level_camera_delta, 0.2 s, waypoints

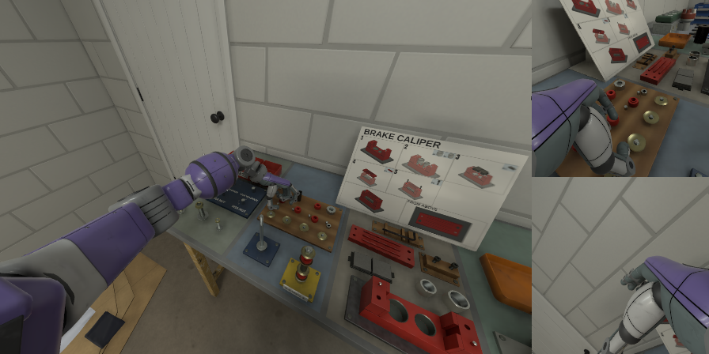R 345 55 216, -75 9 66, 63 -21 75, 96, tips 15 -12 123, 21 106 124, 4 106 125, -13 107 122. L 65 465 408, 21 86 -46, -93 2 -37, 23, tips 16 -20 107, 17 -73 108, 6 -43 74, -10 -40 66. Base. Camera 523, 0 63 78, 100 0 0

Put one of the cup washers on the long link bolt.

R500500500 L506515485500500500501t500500500i500499500m500500499r500500500 B500500500
